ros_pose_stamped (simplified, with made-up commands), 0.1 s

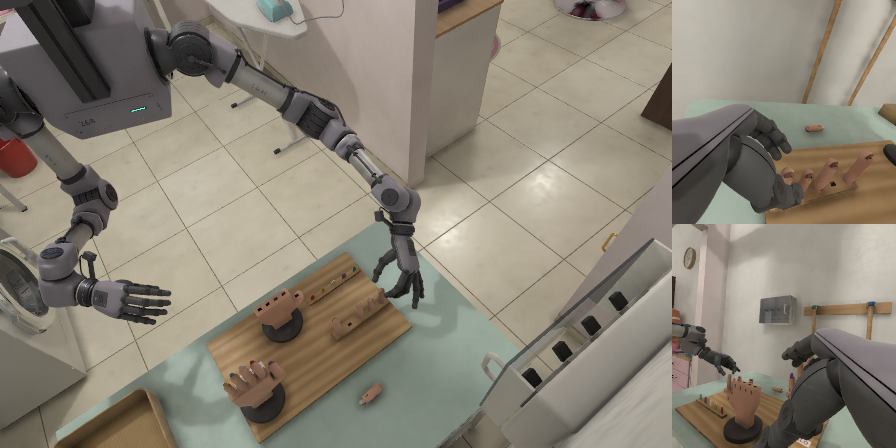R 436 -11 228, -2 79 -61, 67 46 58, 96, tips 15 -12 123, 26 105 124, 5 106 125, -16 106 122, -40 102 103. L 518 513 102, 25 -70 -67, -94 -34 0, 39, tips 15 -20 125, 23 -74 125, 5 -74 125, -19 -133 108, -44 -122 85. Base. Camera 1010 366 1082, -59 7 -80, 26 96 -11
right_pose: {position: {x: 0.4360, y: -0.0110, z: 0.2278}, orientation: {x: -0.320, y: -0.839, z: -0.407, w: 0.166}}
right_gripper: {position: 0.0960}
right_thumb: {thumb_x: 0.0150, thumb_y: -0.0121, thumb_z: 0.1231}
right_index: {index_x: 0.0259, index_y: 0.1054, index_z: 0.1244}
right_middle: {middle_x: 0.0050, middle_y: 0.1063, middle_z: 0.1253}
right_ring: {ring_x: -0.0161, ring_y: 0.1062, ring_z: 0.1217}
right_little: {little_x: -0.0397, little_y: 0.1020, little_z: 0.1032}
left_pose: {position: {x: 0.5179, y: 0.5131, z: 0.1023}, orientation: {x: 0.749, y: -0.525, z: 0.332, w: 0.233}}
left_gripper: {position: 0.0390}
left_thumb: {thumb_x: 0.0152, thumb_y: -0.0199, thumb_z: 0.1246}
left_index: {index_x: 0.0229, index_y: -0.0737, index_z: 0.1251}
left_middle: {middle_x: 0.0050, middle_y: -0.0741, middle_z: 0.1250}
left_ring: {ring_x: -0.0188, ring_y: -0.1334, ring_z: 0.1084}
left_little: {little_x: -0.0443, little_y: -0.1219, little_z: 0.0852}
base: {forward: 0.0000, left: 0.0000, turn_left: 0.000}

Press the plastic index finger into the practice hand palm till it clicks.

right_pose: {position: {x: 0.4355, y: -0.0108, z: 0.2273}, orientation: {x: -0.320, y: -0.839, z: -0.407, w: 0.167}}
left_pose: {position: {x: 0.5222, y: 0.5105, z: 0.0803}, orientation: {x: 0.749, y: -0.525, z: 0.332, w: 0.232}}
left_thumb: {thumb_x: 0.0151, thumb_y: -0.0200, thumb_z: 0.1246}
left_index: {index_x: 0.0224, index_y: -0.0736, index_z: 0.1251}
left_middle: {middle_x: 0.0050, middle_y: -0.0734, middle_z: 0.1257}
left_ring: {ring_x: -0.0190, ring_y: -0.1334, ring_z: 0.1087}
left_little: {little_x: -0.0446, little_y: -0.1224, little_z: 0.0850}
